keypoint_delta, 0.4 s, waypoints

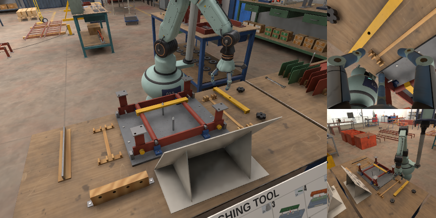R 320 536 977, 1 100 3, -77 2 -64, 84, tips 0 -50 147, 43 25 146, -43 25 147. Base. Camera 676, -2 58 81, 100 4 0

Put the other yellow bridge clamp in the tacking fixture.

R544528516517499488491501510t500500500i500500501m500500500
